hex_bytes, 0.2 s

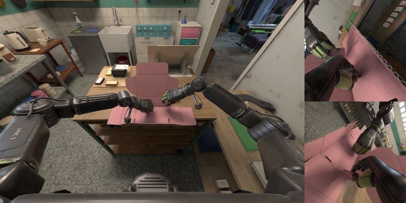R 121 491 425, 1 94 33, -100 2 -4, 11, tips 15 50 121, 24 62 123, 4 91 125, -13 91 122, -27 83 109. L -31 545 395, 1 94 35, -100 1 -1, 0, tips 13 -47 118, 22 -44 123, 3 -48 125, -12 -51 122, -28 -53 109. Base. Head 0 48. Camera 563, 0 74 67, 100 0 0

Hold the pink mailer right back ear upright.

8B181084A800800800FFF800800800800800800800800800800800800800800800800800800800800800FFF800800800800800800800800800800800800800800800800800800800800
